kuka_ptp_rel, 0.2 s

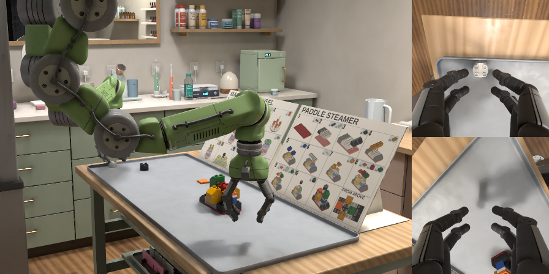R joints 17 -26 59 72 132 131 -26, 419 -299 898, 0 0 -100, -79 62 0, 42, tips 18 -29 147, 18 29 146, -18 29 147, -18 -29 146. L joints 46 -6 35 73 135 128 -91, 359 486 863, 0 -1 -100, 100 1 0, 43, tips 19 29 147, 18 -29 146, -18 -29 146, -18 29 146. Torso joints 797. Base. Camera -249 -1289 1348, 48 85 -21, 87 -49 0

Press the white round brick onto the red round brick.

R: GRIP(42.0)
L: PTP_REL {A1 0.09, A2 0.61, A3 -1.50, A4 -0.50, A5 1.40, A6 -2.27, A7 1.31}
